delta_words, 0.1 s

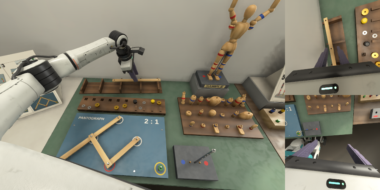R 387 264 30, 0 100 0, 96 0 -28, 128. L -41 472 545, 23 95 22, -3 24 -97, 38. Base. Head 16 50. Camera 564, 0 76 65, 100 0 0

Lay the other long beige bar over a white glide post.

R right 0 tipaway 0 L right 4 down 20 away 17 tipaway 2 ccw 2 tipleft 1 B500500500
